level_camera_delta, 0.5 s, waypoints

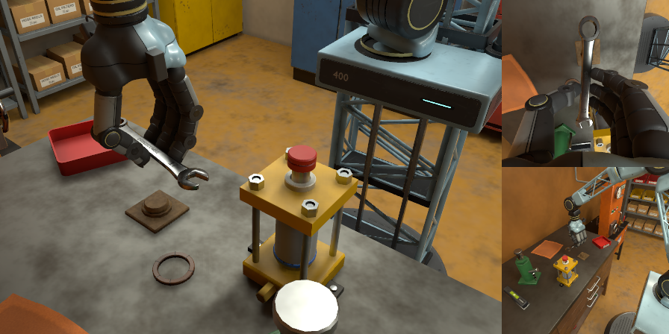R -135 339 524, 5 100 4, 73 -7 68, 12, tips 0 -19 175, 30 16 178, 0 16 178, -30 16 178. Base. Camera 1398, 0 58 81, 100 0 0

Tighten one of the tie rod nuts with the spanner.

R522490472500467499489t500522489i500488495m500486494r500487495 B500500500
